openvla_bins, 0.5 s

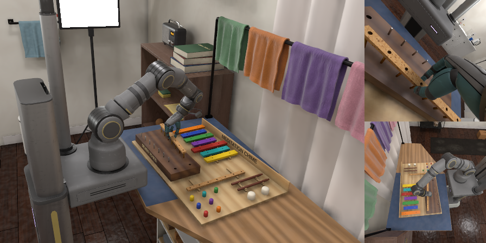R -48 68 1548, -5 89 45, -91 14 -39, 7, tips 14 24 105, 13 51 105, 6 36 58. Base. Camera 838, 4 -90 -44

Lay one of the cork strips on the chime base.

127 136 132 128 128 128 7 128 128 128 128 128 128 128 128 128 128 128 128
